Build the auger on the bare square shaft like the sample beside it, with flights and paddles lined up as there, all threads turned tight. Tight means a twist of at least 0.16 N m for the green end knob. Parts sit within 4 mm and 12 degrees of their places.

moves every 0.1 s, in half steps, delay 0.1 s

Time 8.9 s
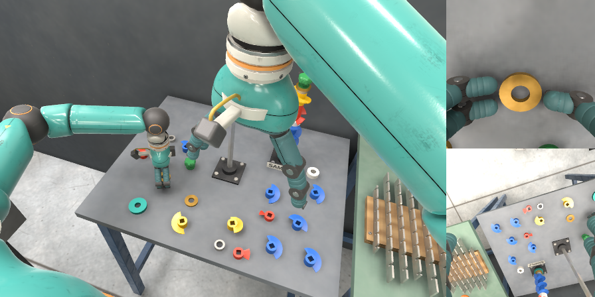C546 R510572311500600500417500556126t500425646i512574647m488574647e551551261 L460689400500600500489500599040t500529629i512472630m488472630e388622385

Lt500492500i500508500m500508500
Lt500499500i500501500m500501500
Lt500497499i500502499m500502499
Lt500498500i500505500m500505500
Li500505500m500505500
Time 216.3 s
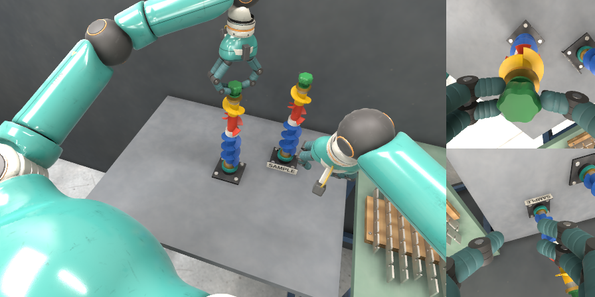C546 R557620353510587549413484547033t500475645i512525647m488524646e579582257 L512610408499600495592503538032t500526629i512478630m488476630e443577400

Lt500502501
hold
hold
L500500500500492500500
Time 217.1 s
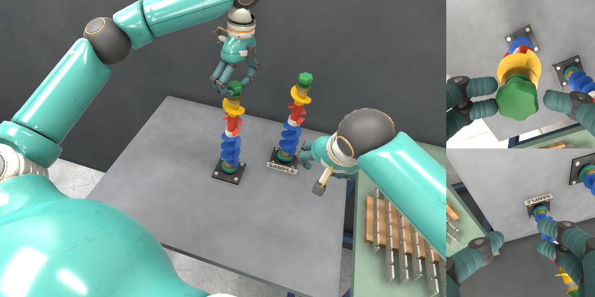C546 R557620353510586549413484547033t500475645i512525647m488524646e579582257 L512610408500600499568501573040t500529630i512472630m488472630e442576400

L500498502502386500500
L500502500502388500500e497490497
L498500500502388501500
L498498499502386500500
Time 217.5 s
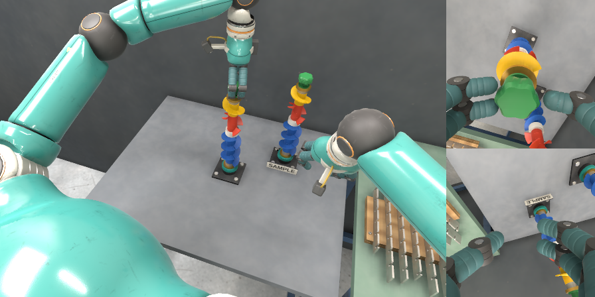C546 R557620353510587549413484547033t500475645i512525647m488524646e579582257 L512610408500600500491500600040t500529630i512472630m488472630e441574400

L500500498500386500500e497486495
L500502500500388500500
L500500500502388500500
L498500499502386501500e497488495
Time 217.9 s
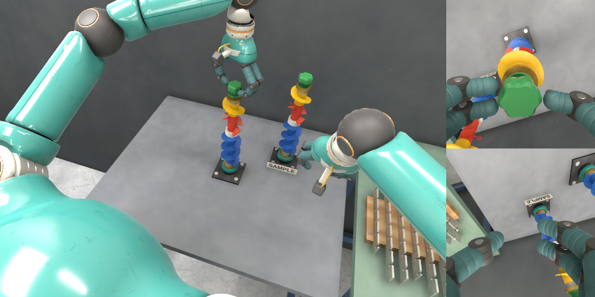C546 R557620353510586549413484547033t500475645i512525647m488524646e579582257 L512610408500600500420500561040t500529630i512472630m488472630e440571398

L498500499502388501500
L501500498502388500500
L500502500500388500500e498486492
L500500500500386500500
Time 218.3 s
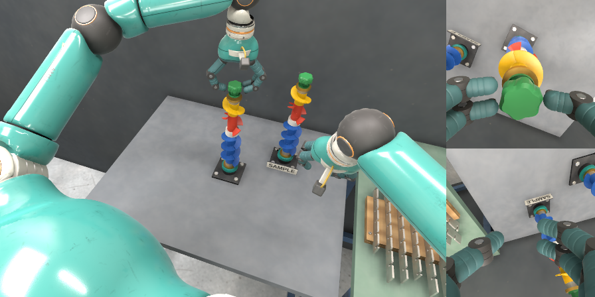C546 R557620353510586549413484547033t500475645i512525647m488524646e579582257 L512610408500600500402500482040t500529630i512472630m488472630e440569397

L500498500502386500500
L502500500502388501500e499486490
L502500500502388501500
L501500498502388500500
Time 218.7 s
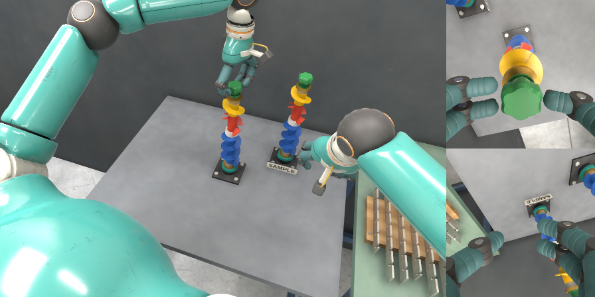C546 R557620353510586549413484547033t500475645i512525647m488524646e579582257 L512610408500600500447500415040t500529630i512472630m488472630e440566396

L500500498502388500500e497482488
L500500500502386500500
L502500500502386501500
L502500501500396502500t500493500i500504500m500504500e505486486
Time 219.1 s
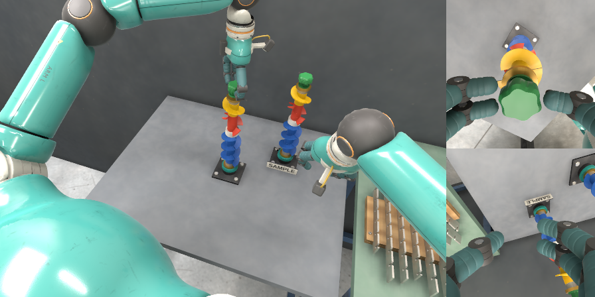C546 R557620353510587549413484547033t500475645i512525647m488524646e579582257 L512610407500600500528500404040t500529630i512472630m488472630e439562393

L500500502500434500500t500492500i500510500m500510500
Lt500494500i500506501m500505501
L500502500500496500500t500500499i500504500m500505500
Li500500499m500501499
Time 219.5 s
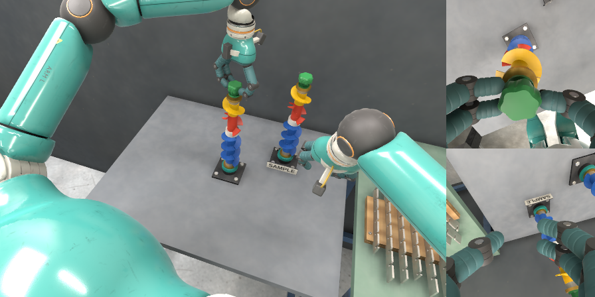C546 R557620353510586549413484547033t500475645i512525647m488524646e579582257 L512610407500600500563500422029t500524630i512478631m488478631e440560392

L500502500t500497497i500503498m500504498
Lt500492496i500506497m500506496
Lm500507497
L500500500500508500500t500491497i500508498m500508497
L500500500500544500500
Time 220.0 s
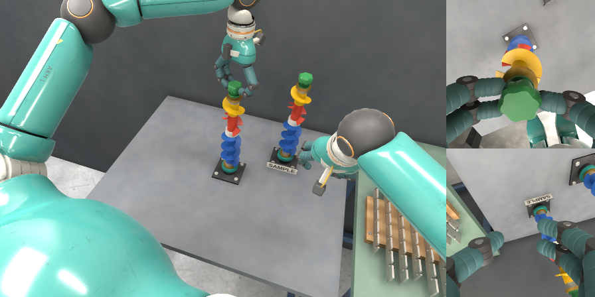C546 R557620353510587549413484547033t500475645i512525647m488524646e579582257 L512610407500600500562500422027t500523628i512479629m488479630e440560392

L500500500500582500500
L500500500498602499500e499512511
L498500500498606499500
L498500500498606500500
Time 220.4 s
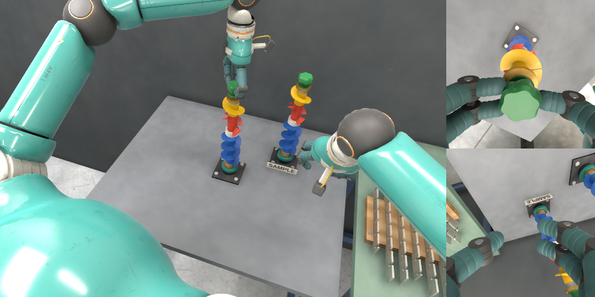C546 R557620353510586549413484547033t500475645i512525647m488524646e579582257 L512610407500600500508500400026t500523629i512480630m488479630e440562393

L498500500498606500500e500514508
L499500502498606499500
L499500502500606498500
L499502502498606500500e500512506
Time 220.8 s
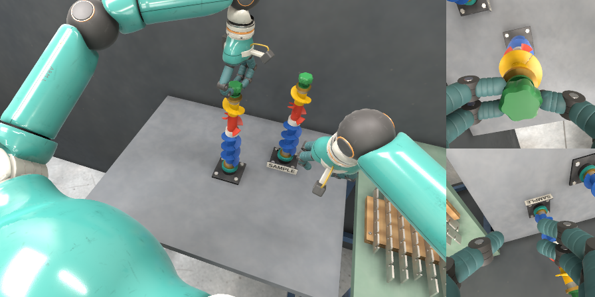C546 R557620353510586549413484547033t500475645i512525647m488524646e579582257 L512610407500600500435500424026t500523629i512480630m488480630e439566396

L499500502498606500500
L499500504498608500500
L499502504498606500500e501512506
L499500504498606499500
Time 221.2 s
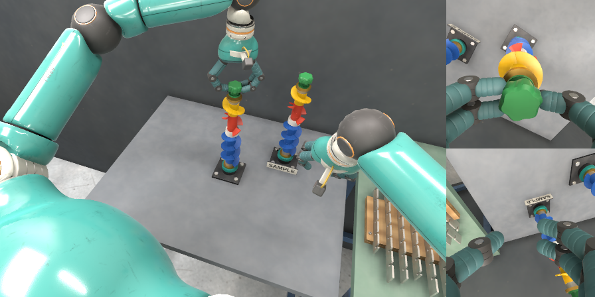C546 R557620353510586549413484547033t500475645i512525647m488524646e579582257 L512610407500600500400500493026t500523629i512480630m488480630e440569397

L500500506498606499500
L501502506498606500500e503512503
L501502506500606500500
L501500506500606500500
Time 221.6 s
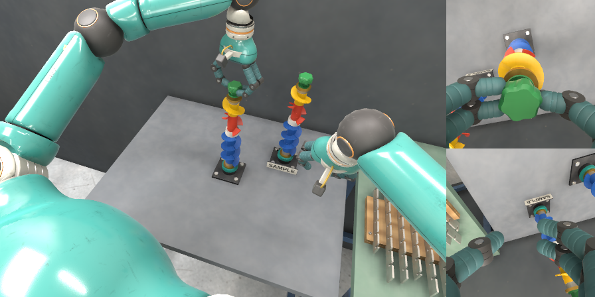C546 R557620353510586549413484547033t500475645i512525647m488524646e579582257 L512610407500600500424500565026t500523629i512479630m488480630e440571399

L501500506498606500500e505510503
L503502505498606500500
L503502505498606499500
L505500503498606499500i500508496e505510503
